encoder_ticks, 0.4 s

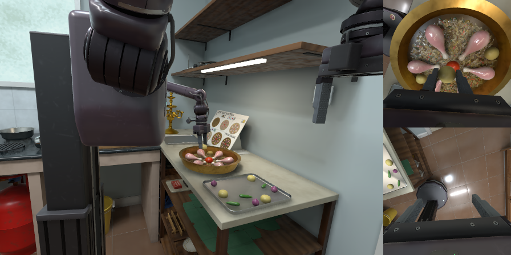R joints -13 139 28 113 -73 46 139, 420 -290 374, 0 0 -100, 0 -100 0, 110. L joints 82 95 -95 104 -70 3 51, 372 479 110, 10 -11 -99, 72 69 0, 38. Torso joints 777. Base. Camera 120 -542 410, 17 97 -19, 99 -16 5
1895,3634,2365,3335,1222,2567,3631,110,2978,3133,967,3226,1251,2083,2633,38,777,0,0,2048

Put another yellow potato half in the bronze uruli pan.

1892,3636,2365,3333,1223,2567,3630,110,2970,3196,895,3126,1319,2121,2517,36,777,0,0,2048
